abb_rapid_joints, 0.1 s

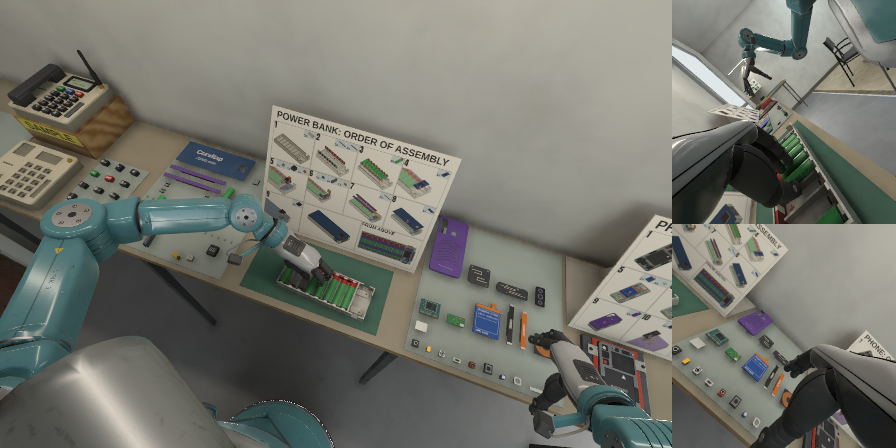R joints 8 59 36 130 67 -99 19, 400 -430 1007, 0 0 -100, 100 0 0, 96, tips 15 -12 123, 21 106 124, 4 106 125. L joints 87 36 -91 96 119 -42 -54, 471 18 893, -1 -27 -96, 7 96 -27, 23, tips 14 -28 125, 21 -66 126, 4 -65 125. Torso joints 253. Base. Camera 202 -95 1620, 50 13 -86, 33 -94 5
T_ROB_R: MoveAbsJ [7.8,59.2,36.1,129.7,67.3,-99.4,18.7], vmax, fine, tool0;
T_ROB_R: g_MoveTo 96.0;
T_ROB_R: Set_thumb [15.0,-12.0,123.1];
T_ROB_R: Set_index [21.2,105.6,124.2];
T_ROB_R: Set_middle [4.1,106.3,125.3];
T_ROB_L: MoveAbsJ [87.3,36.4,-91.0,96.1,118.9,-42.5,-54.1], vmax, fine, tool0;
T_ROB_L: g_MoveTo 22.8;
T_ROB_L: Set_thumb [14.4,-28.0,124.8];
T_ROB_L: Set_index [21.1,-66.3,125.9];
T_ROB_L: Set_middle [4.1,-65.3,125.4];
Set_torso [253.5];
Set_base [0.0,0.0,0.0];

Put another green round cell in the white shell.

T_ROB_R: MoveAbsJ [7.9,59.2,36.2,129.8,67.3,-99.4,18.7], vmax, fine, tool0;
T_ROB_L: MoveAbsJ [91.3,39.2,-93.1,100.1,118.1,-39.9,-48.5], vmax, fine, tool0;
T_ROB_L: Set_thumb [14.5,-27.2,124.8];
T_ROB_L: Set_index [21.2,-66.4,126.1];
T_ROB_L: Set_middle [4.1,-65.4,125.4];
Set_base [0.0,0.2,0.0];
